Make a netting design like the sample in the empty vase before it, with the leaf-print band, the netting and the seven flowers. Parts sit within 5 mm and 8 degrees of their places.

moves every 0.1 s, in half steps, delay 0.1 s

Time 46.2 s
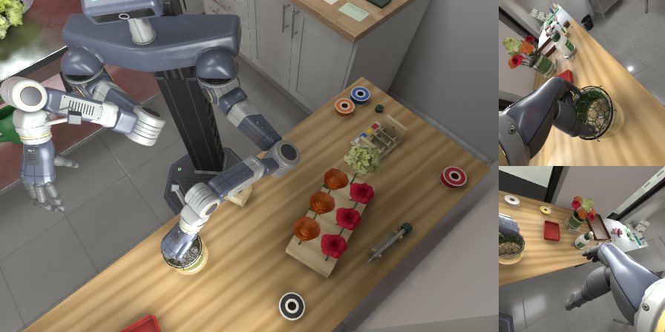C562 R375676334500600500491500400096t515488623i521606624m504606625r487607622l472604602e414684384 L434734311499600500577501564048t515496625i515410626m506456574r490459566l479461560e510715371

L502454504
L518468516
L537482528e529496523
L561492542e545508543
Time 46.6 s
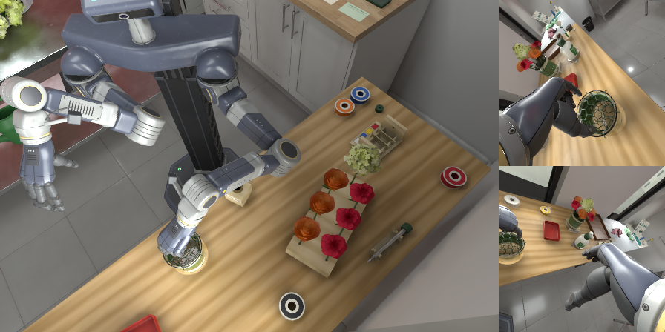C562 R375676334500600500491500400096t515488623i521606624m504606625r487607622l472604602e414684384 L437727313499600499577501564048t515496625i515410626m506456574r490459566l479461560e513712372

L578498550e550518557
L582502556e549526567
L580502556502500500500e543524568
L570504553e535520563
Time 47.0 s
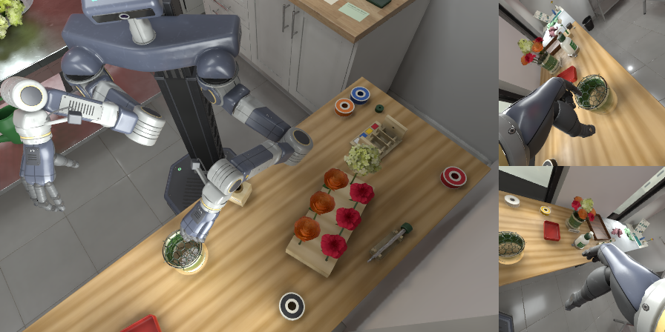C562 R375676334500600500491500400096t515488623i521606624m504606625r487607622l472604602e414684384 L454727324499600499577501564048t515496625i515410626m506456574r490459566l479461560e524717387

L557504546
L540502532
L524502520
L511500511
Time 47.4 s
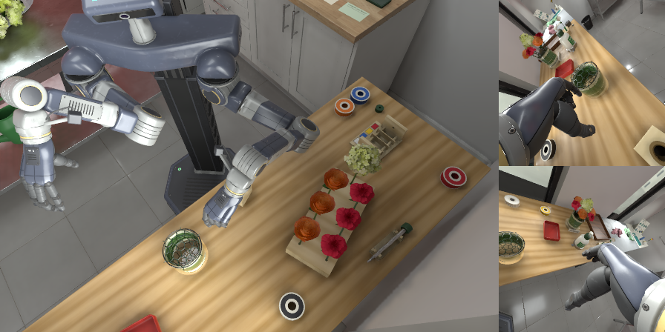C562 R375676334500600500491500400096t515488623i521606624m504606625r487607622l472604602e414684384 L466728332499600500577501564048t515496625i515410626m506456574r490459566l479461560e528720396

hold
hold
hold
Rm500499500
Ri498500500m500485500r500492501l500499501
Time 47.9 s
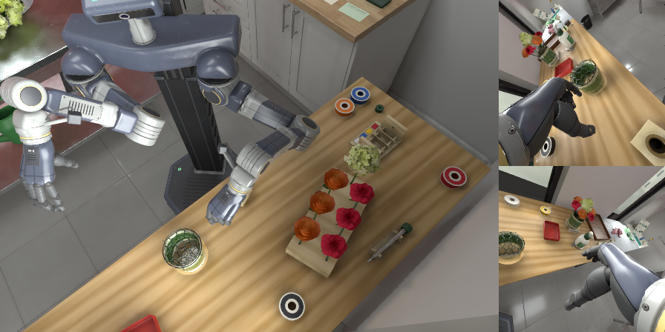C562 R375676334500600500491500400096t515488623i521606624m504606625r487607622l472604602e414684384 L467728333499600500577500564048t515496625i515410626m506456574r490459566l479461560e528720397

Ri496500500m500453485r500462496l502480507
Ri495500500m501445465r502437471l505448498
Rm502457453r502446450l507437471
Ri498500500m502482464r502473451l505458452
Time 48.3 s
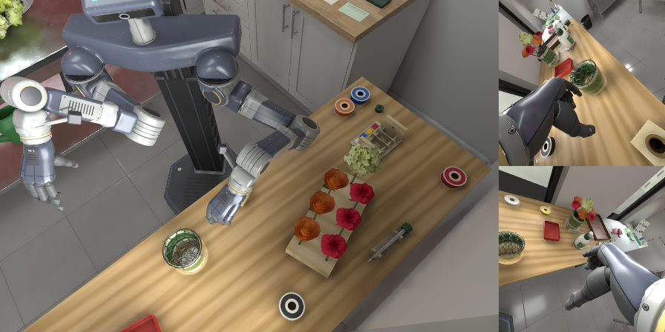C562 R375676334500600500491500400077t515488623i517605624m505554602r488554607l475567607e414684384 L467728333499600500577500564048t515496625i515410626m506456574r490459566l479461560e528720397

Rr501495472
Rm501499494l500500482
hold
Rr500500498l501500498 B499502503
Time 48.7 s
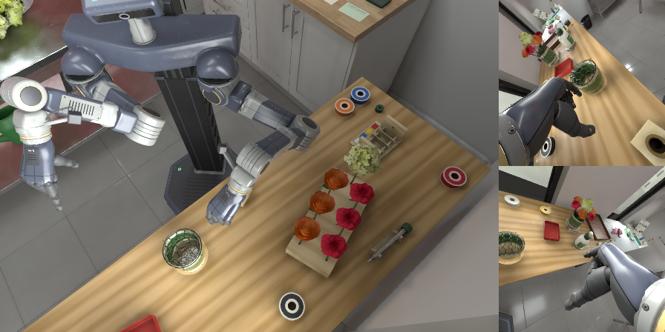C562 R375676334500600500491500400072t515488623i516605624m506544575r490540568l478539561e414684384 L467728333499600500577500564048t515496625i515410626m506456574r490459566l479461560e528720397

B494509511
Rr500500499 B488519522
B482529533
B477538543
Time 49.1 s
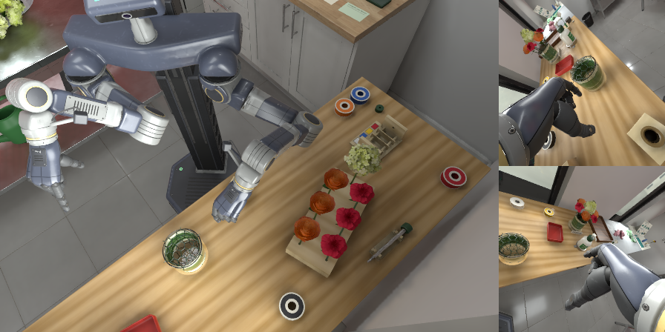C562 R385677335501600501496501400072t515488623i516605624m506544575r490540566l479539560e426684388 L476728338500600500574500567048t515496625i515410626m506456574r490459566l479461560e539720408

L509500505 B472544551
B468549557
B466552562
B465553564
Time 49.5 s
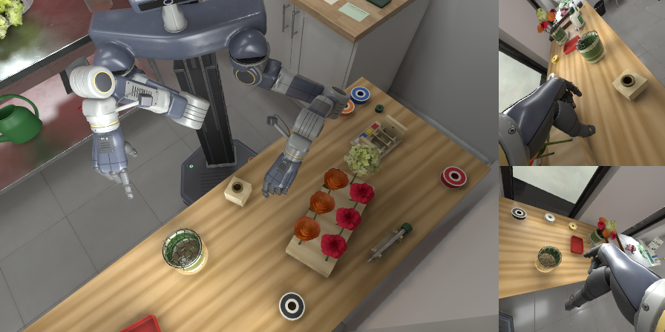C562 R427676344500600500512500401072t515488623i516605624m506544575r490540566l479539560e458684404 L516728362499600500562500579048t515496625i515410626m506456574r490459566l479461560e567720443

B465553563
B466551560
B469547556
B473541550
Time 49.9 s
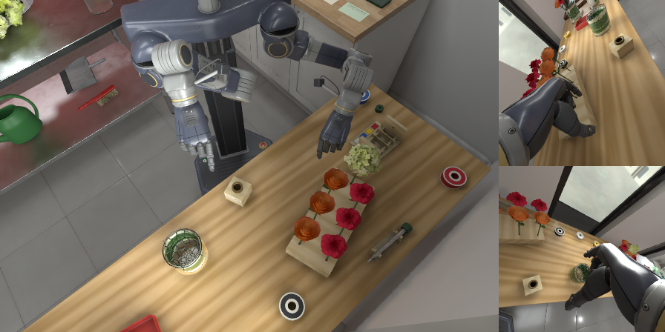C562 R476676365499600500532500405072t515488623i516605624m506544575r490540566l479539560e490684426 L560728401499600500544501590048t515496625i515410626m506456574r490459566l479461560e589720484

B478535541
B484526531
B490517519
B496507508
